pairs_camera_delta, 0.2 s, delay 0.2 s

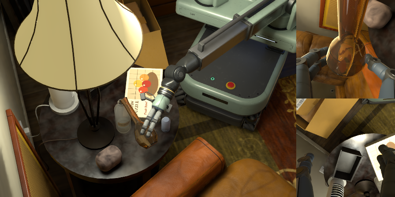R -148 -299 2023, 1 57 82, 90 36 -26, 126, tips 0 -75 146, 12 74 147, -12 74 147. L -5 126 1779, -43 89 -16, 4 19 98, 68, tips 0 46 146, 12 -39 147, -12 -40 147. Camera 2279, -1 -57 -82

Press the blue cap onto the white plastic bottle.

R: position x=+0 y=+0 z=+0 rotation rx=+0.0 ry=+0.0 rz=+0.0 | L: position x=+3 y=-15 z=-28 rotation rx=-10.4 ry=+6.0 rz=-4.0 grip=-15 thumb thumb_x=+0 thumb_y=-30 thumb_z=-5 index index_x=+0 index_y=+21 index_z=-4 middle middle_x=+0 middle_y=+21 middle_z=-3
